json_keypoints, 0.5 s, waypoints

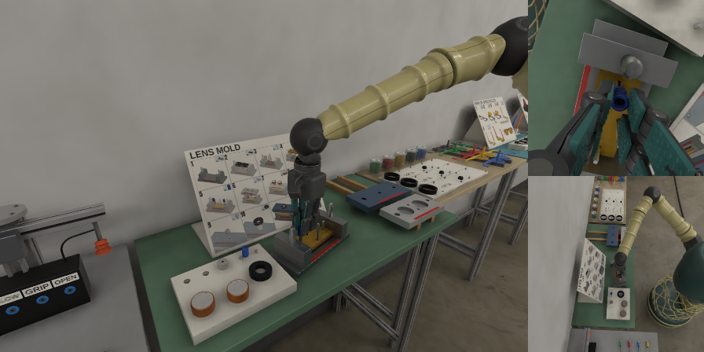R 673 -10 97, 0 0 -100, 99 13 0, 16. Camera 264 410 475, 75 -54 -38, -59 -81 -2
{"arm": {"points": [672.4, -9.9, 217.0, 654.8, -11.8, 97.0, 691.0, -7.2, 97.1]}}

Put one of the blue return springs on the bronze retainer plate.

{"arm": {"points": [672.3, -9.2, 204.6, 659.2, -10.5, 84.5, 686.9, -6.9, 84.7]}}
